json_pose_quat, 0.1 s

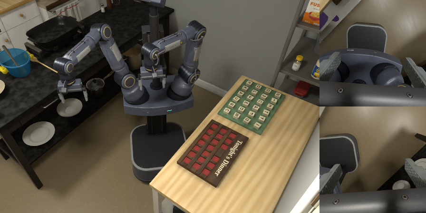R 312 -466 298, 0 0 -100, 0 -100 0, 110. L 305 -53 332, 0 0 -100, 0 -100 0, 110. Base. Camera 1422 -132 1338, -69 7 -72, 12 99 -2
{"right": {"position": [0.312, -0.466, 0.298], "rotation": [0.001, -1.000, 0.000, 0.001], "gripper": 0.110}, "left": {"position": [0.305, -0.053, 0.332], "rotation": [0.001, -1.000, 0.000, 0.001], "gripper": 0.110}, "base": [0.000, 0.000, 0.000]}

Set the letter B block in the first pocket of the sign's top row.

{"right": {"position": [0.311, -0.466, 0.298]}, "left": {"position": [0.320, -0.039, 0.326], "rotation": [-0.003, -1.000, 0.013, 0.000], "gripper": 0.070}, "base": [0.000, 0.000, -0.001]}
